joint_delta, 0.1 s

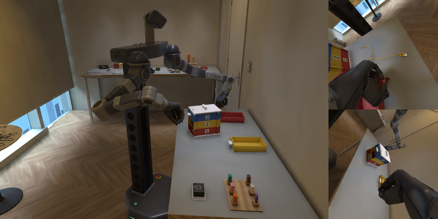R joints 101 61 -77 108 111 -86 -93, 359 -307 1093, 42 13 -90, -4 99 13, 0, tips 15 42 124, 21 51 126, 5 50 125, -12 51 122, -28 53 109. L joints 71 65 -89 62 78 -97 -148, 401 474 907, 23 18 -96, 74 60 29, 4, tips 17 -33 107, 19 -59 108, 7 -45 62, -10 -43 56, -22 -42 51. Torso joints 689. Base. Camera 814 -1244 1570, -46 81 -36, 88 48 -4

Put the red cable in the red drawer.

Rt501503499i499497499m500499500r500500500l500501500 L447510501456486517424496t500493496i501509495m500500500r500500500l501501500 B500500500
